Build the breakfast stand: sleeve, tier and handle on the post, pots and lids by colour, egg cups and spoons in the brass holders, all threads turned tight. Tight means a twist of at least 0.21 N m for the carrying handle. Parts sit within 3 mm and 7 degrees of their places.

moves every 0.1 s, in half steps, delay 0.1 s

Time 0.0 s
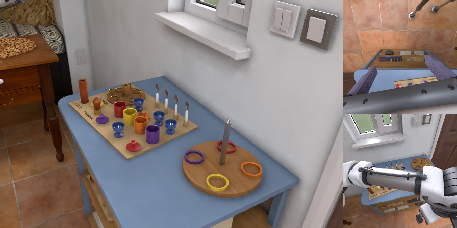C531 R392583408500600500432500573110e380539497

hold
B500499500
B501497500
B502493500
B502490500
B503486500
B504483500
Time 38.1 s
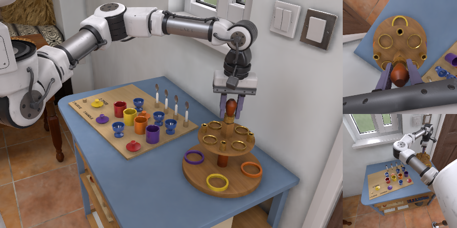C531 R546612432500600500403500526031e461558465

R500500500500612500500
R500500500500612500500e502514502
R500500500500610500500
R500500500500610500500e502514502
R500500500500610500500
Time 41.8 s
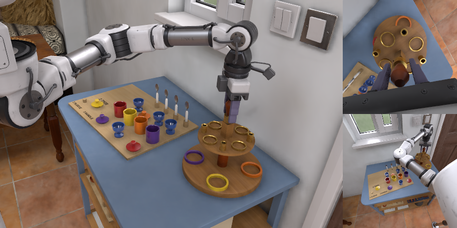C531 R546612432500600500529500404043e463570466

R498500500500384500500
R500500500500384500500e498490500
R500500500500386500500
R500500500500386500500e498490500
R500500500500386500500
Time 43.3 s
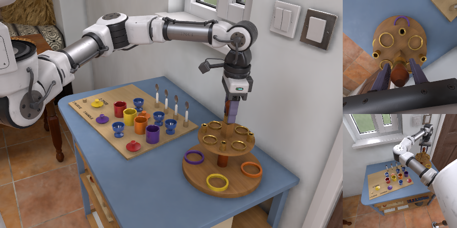C531 R546612432500600500477500597043e462562465

R500500500500384500500e498486498
R500500500500386500500
R500500500500386500500e494480499
R500500500500386500500
R500500500500386500500e496478496
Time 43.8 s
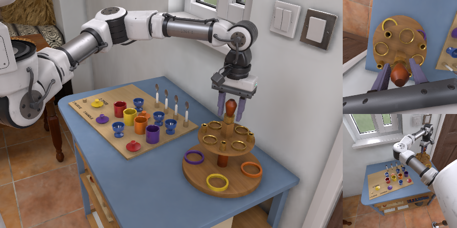C531 R546612432500600500405500531043e461558465

R500500500500386498500
R500500500500384500500e496478496
R500500500500384500500
R500500500500392500476
R500500500500430500500e498486496
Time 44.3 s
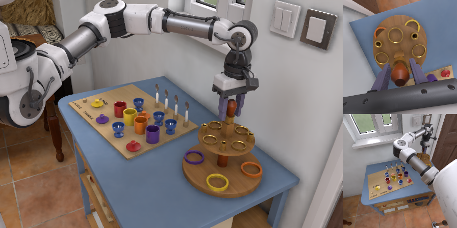C531 R546612432500600500423500436043e461553464

R500500500500470500500
hold
R500500500500498500500
hold
hold
hold
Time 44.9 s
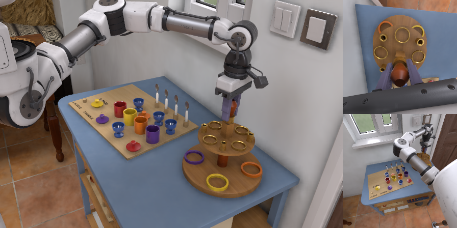C531 R546612432500600500433500426030e460552463

hold
R500500500500546500500
R500500500500592500500e499518506
R500500500500614500500
R500500500500614500500e502518504
R500500500500614500500
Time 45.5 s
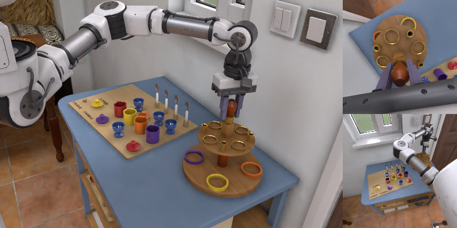C531 R546612432500600500401500488030e461556464

R500500500500614500500e500516504
R500500500500616500500
R500500500500616500500e504514502
R500500500500616500500
R500500500500614500500e502514502
